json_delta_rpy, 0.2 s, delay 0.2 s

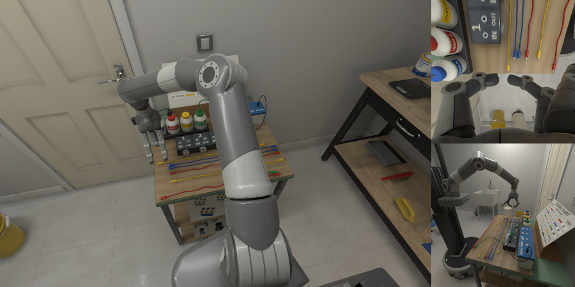R 688 59 936, -3 -12 -99, -96 29 -1, 15, tips 0 -20 158, 30 125 157, 0 18 160, -30 125 157. Base. Head -28 50. Camera 8 121 1665, 57 -30 -77, -46 -89 0

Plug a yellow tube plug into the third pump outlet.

{"arm": {"position": {"x": -3.6, "y": 9.0, "z": -39.6}, "rotation": {"roll": 3.3, "pitch": -1.5, "yaw": -2.1}}}
